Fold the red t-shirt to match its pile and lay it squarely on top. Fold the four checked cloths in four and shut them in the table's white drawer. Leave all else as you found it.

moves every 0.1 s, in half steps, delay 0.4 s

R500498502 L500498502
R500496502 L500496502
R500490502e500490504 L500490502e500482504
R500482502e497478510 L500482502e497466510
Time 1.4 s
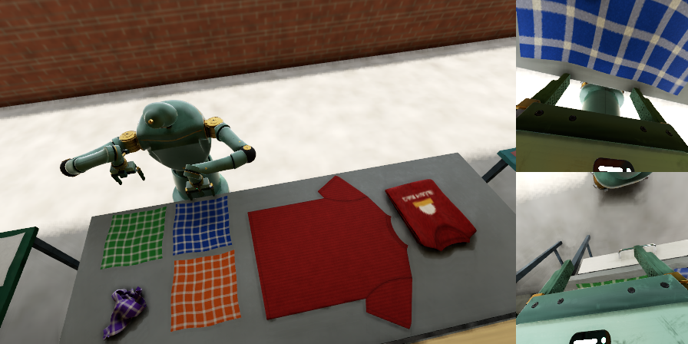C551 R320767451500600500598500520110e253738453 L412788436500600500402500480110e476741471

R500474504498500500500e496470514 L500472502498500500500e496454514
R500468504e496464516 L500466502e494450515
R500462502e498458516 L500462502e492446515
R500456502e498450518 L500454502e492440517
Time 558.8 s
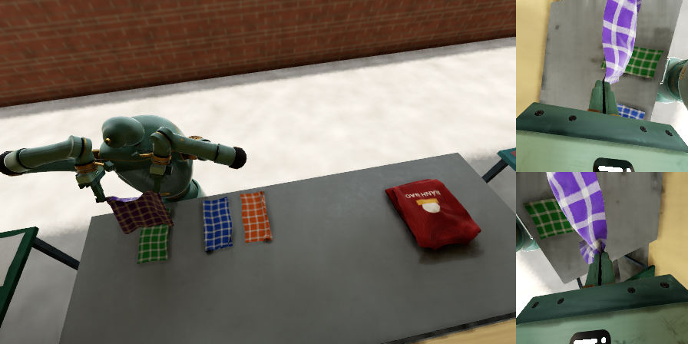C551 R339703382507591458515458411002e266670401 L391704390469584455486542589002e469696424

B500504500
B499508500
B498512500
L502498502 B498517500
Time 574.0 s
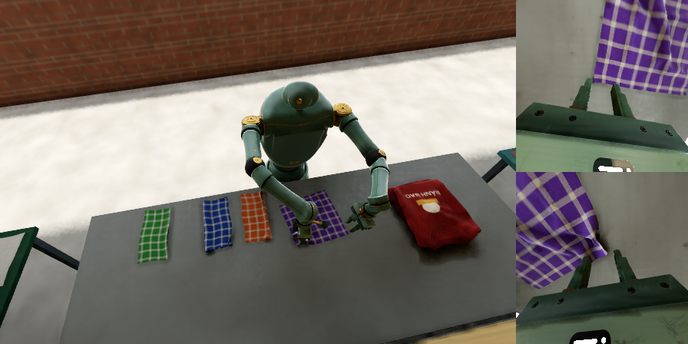C551 R538771370502600492494493400042e486712426 L594771383471596497474495596035e636732452

R486458517496538496503 L495456542497480490503
R488464517496538496500 L495462542499482490500
R488470515498538496500 L494468538501482492500
R488474513500540496500 L490474531502482496500
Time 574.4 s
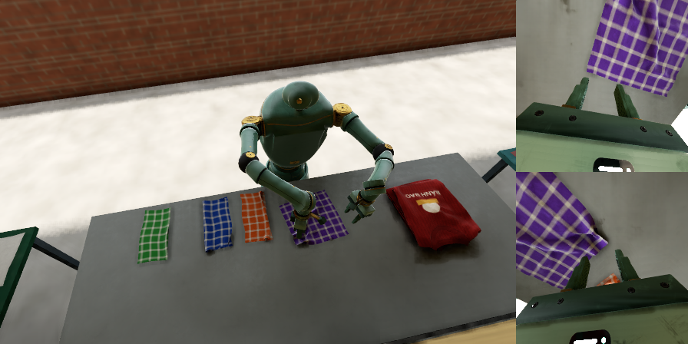C551 R535761373502599488466490407047e479706427 L594761391480598492460499592048e643726456

R491478511502540496500 L487478529504482498500
R491480511502538496500 L485480528504482498500
R488480513502538496500 L480478530502482498500
R488480513501538494500 L476480531502482498500
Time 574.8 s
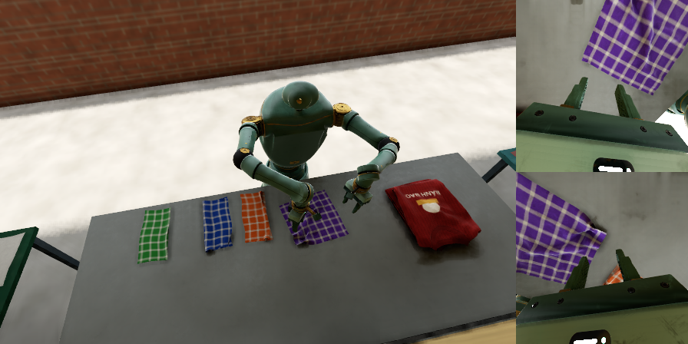C551 R532753376502599486438490422050e475702429 L592753399488599488447504584051e646719458

R488482513501540494503 L472480531502482496503
R487484511502540496500 L470482531502482496500
R488482513502538496500 L468482533502480498500
R488482513502538496500 L466482534502482498500
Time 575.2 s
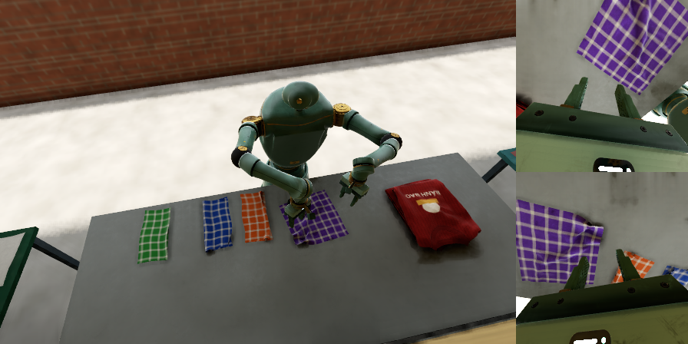C551 R531749378501599488420493440050e473700430 L589749405491599489437503578051e646713459

R486482513500540496500 L464482534502482498500
R484484512500540496500 L460484536502482498500
R486484515502538496500 L458484535502482498500
R486486513502538496500 L458484535502482498500
